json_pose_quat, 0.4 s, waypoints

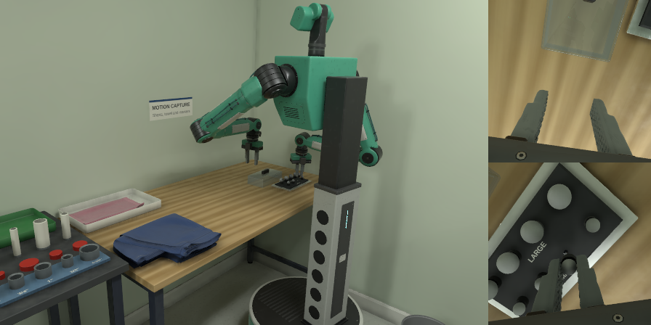R 310 -242 65, 8 -5 -100, -50 -87 0, 16. L 440 8 147, 0 0 -100, -97 -25 0, 47. Base. Camera -1027 1310 702, 73 -62 -27, -64 -77 3
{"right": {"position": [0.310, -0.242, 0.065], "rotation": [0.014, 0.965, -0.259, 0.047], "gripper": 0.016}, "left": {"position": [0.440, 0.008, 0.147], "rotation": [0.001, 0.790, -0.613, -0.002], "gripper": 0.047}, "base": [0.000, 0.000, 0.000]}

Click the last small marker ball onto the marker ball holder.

{"right": {"position": [0.315, -0.239, 0.063], "rotation": [0.013, 0.965, -0.259, 0.048], "gripper": 0.000}, "left": {"position": [0.439, 0.008, 0.147]}}
